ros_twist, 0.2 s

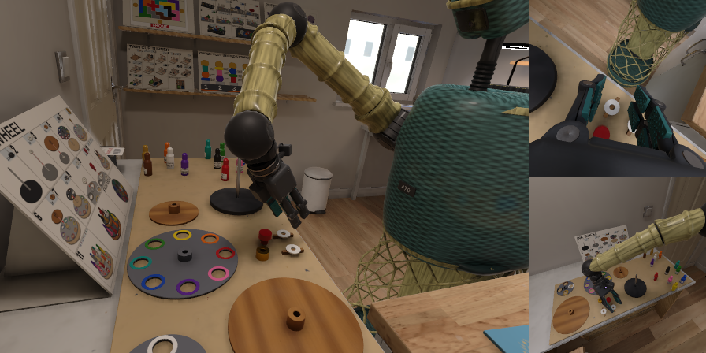R 591 43 961, -55 -20 -81, -34 94 0, 49. Camera 882 577 1282, -36 -86 -38, -93 35 9

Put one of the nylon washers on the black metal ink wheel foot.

twist: {linear: {x: 0.001, y: 0.001, z: -0.028}, angular: {x: 0.00, y: 0.00, z: 0.00}}
gripper: {position: 0.049}
